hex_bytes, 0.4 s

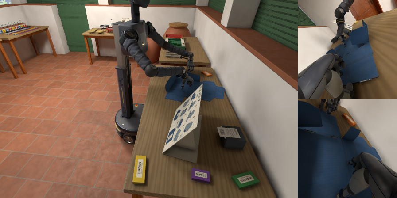R 357 765 1303, 1 100 0, 87 -1 49, 60, tips 13 -7 124, 14 93 127, 7 44 64, -10 43 57, -21 41 52. L 431 770 1598, -5 93 -37, 12 37 92, 30, tips 15 -15 107, 16 -77 107, 6 -43 74, -10 -40 66, -21 -39 59. Base. Camera 780, 0 57 82, 100 0 0

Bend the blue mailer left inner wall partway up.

7FB7F58018008008008827F384A80D8007BD80C8007F88047F57FF8088037F581580F73D6E6A768007FBB888037F27FC800800800800800800800800800800800800800800800
